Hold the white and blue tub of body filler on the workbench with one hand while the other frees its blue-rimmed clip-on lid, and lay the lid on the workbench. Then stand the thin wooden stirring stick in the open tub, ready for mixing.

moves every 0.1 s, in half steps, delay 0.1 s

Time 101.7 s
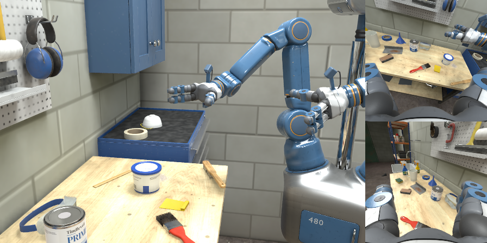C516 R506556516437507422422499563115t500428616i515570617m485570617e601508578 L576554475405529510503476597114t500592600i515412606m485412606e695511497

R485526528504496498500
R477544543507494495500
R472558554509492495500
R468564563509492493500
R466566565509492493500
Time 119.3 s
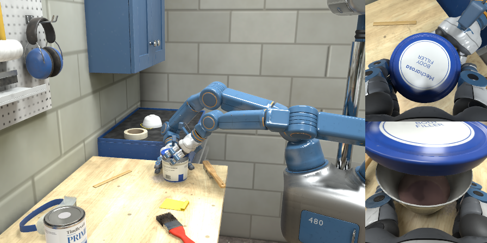C516 R491643592509545411401500490115t500429616i516571618m485570618e533571601 L498624576444575535555502583110t500573615i516433617m485446619e597573519

R497442539 L529484458496476484500
R494432535502500500500t500501500i500497500m500498500 L530494464494472481500
R485432526508504499500t500508500i500491500m500492500 L530500466494470481500e511462511
R476440517514510498500t500512500i500488500m500489500 L528500466494470481500
R468460506520514498500i500490499m500490499 L528498466494470481500
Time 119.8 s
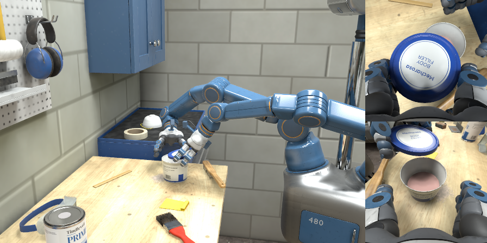C516 R488627601507549413400501492111t500432617i516565618m485565618e536563603 L506622565449584518533500594111t500573615i517433617m486446619e601562518

R464480499524516497500t500510499i500491499m500490499 L528504466494470481500
R463492495524518495500t500510499i500490499m500490499 L526524468494472481500
R465494494524518497500t500511500i500489500m500489500 L525548471494474483500i494524504m502506501
R465496494524516497500t500512498i500489498m500488498 L518574482497482488500
R463496495526516497500t500512496i500488496m500488496 L509588489497492494500
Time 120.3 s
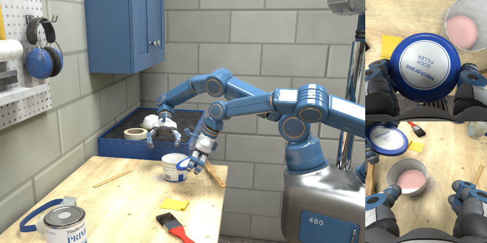C516 R479622601497565424400504507083t500447616i516552617m485552617e536556597 L513627557461592502508501600110t500573615i516433617m486446619e601561519

R463498495526516497500t500512493i500488493m500488493 L503578496
R463500495524516497500t500512493i500487493m500488493 L502560498500498498500
R463498493524516497500t500511495i500488495m500488495 L502542500
R465498494526516497500t500501500i500499500m500499500 L500528502
R465498494524518497500t500504499i500497499m500497499 L500514500
